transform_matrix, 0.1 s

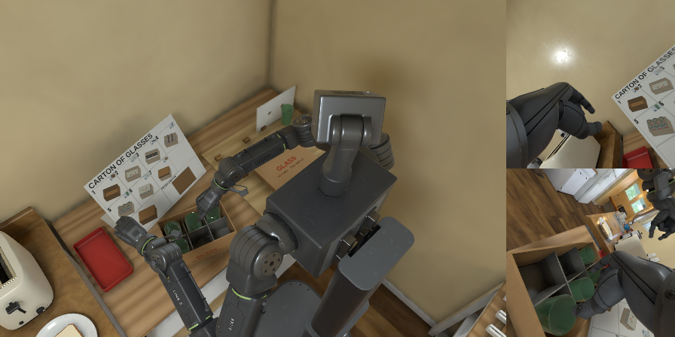R 419 125 1012, 22 9 -97, -14 99 6, 44, tips 12 1 105, 13 78 105, 6 36 62, -8 34 55, -18 33 50. L 473 378 1157, 70 14 -70, -69 -15 -71, 9, tips 13 -24 104, 13 -55 105, 6 -37 62, -9 -34 56, -18 -33 50. Base. Camera -174 449 2173, 44 -40 -81, -67 -74 0
right matrix: -0.965 -0.144 0.219 0.419 -0.128 0.988 0.088 0.125 -0.229 0.057 -0.972 1.012; gripper: 0.044; thumb: 0.012 0.001 0.105; index: 0.013 0.078 0.105; middle: 0.006 0.036 0.062; ring: -0.008 0.034 0.055; little: -0.018 0.033 0.050
left matrix: 0.203 -0.690 0.695 0.473 -0.979 -0.146 0.141 0.378 0.004 -0.709 -0.705 1.157; gripper: 0.009; thumb: 0.013 -0.024 0.104; index: 0.013 -0.055 0.105; middle: 0.006 -0.037 0.062; ring: -0.009 -0.034 0.056; little: -0.018 -0.033 0.050
base: 0.000 0.000 0.000

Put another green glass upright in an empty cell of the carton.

right matrix: -0.979 0.041 0.201 0.428 0.053 0.997 0.059 0.056 -0.198 0.068 -0.978 1.010; little: -0.018 0.033 0.049
left matrix: 0.205 -0.690 0.694 0.473 -0.979 -0.146 0.143 0.378 0.003 -0.709 -0.705 1.157; middle: 0.005 -0.037 0.063; ring: -0.009 -0.033 0.056; little: -0.018 -0.033 0.049
